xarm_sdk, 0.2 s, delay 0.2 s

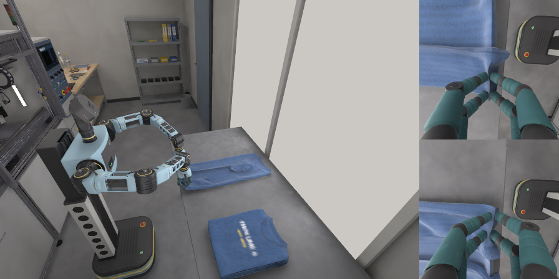R 526 -87 877, 0 0 -100, -100 -5 0, 2, tips 19 -2 130, 19 16 131, -19 8 131, -19 -10 130. L 518 117 877, 1 0 -100, -100 -5 -1, 1, tips 19 9 130, 19 -8 131, -19 -8 131, -19 9 131. Base. Camera 468 -968 1810, 20 81 -56, 97 -24 1
right.set_servo_cartesian([526.3, -86.5, 876.8, -179.9, -0.1, -87.4])
right.set_gripper_position(13)
right.move_thumb(18.7, -2.0, 130.1)
right.move_index(18.6, 15.9, 130.6)
right.move_middle(-18.6, 8.1, 130.9)
right.move_ring(-18.6, -10.0, 130.5)
left.set_servo_cartesian([518.5, 116.8, 877.0, -179.6, 0.0, -87.3])
left.set_gripper_position(5)
left.move_thumb(18.6, 8.7, 130.5)
left.move_index(18.6, -8.1, 130.8)
left.move_middle(-18.6, -7.5, 130.8)
left.move_ring(-18.6, 8.8, 130.7)
base.move(0.0, 0.0, 0.0)

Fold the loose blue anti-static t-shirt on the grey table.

right.set_servo_cartesian([492.6, -88.0, 912.5, -180.2, -0.1, -87.5])
right.set_gripper_position(1)
right.move_thumb(18.6, 23.4, 111.6)
right.move_index(18.6, -23.9, 103.7)
right.move_middle(-18.6, -32.1, 99.1)
right.move_ring(-18.6, 28.4, 101.5)
left.set_servo_cartesian([485.0, 115.8, 913.0, -179.9, 0.1, -87.4])
left.set_gripper_position(0)
left.move_thumb(18.6, -19.0, 112.9)
left.move_index(18.6, 30.6, 100.4)
left.move_middle(-18.6, 31.0, 99.7)
left.move_ring(-18.6, -29.1, 101.1)
base.move(-0.1, 0.0, 0.0)
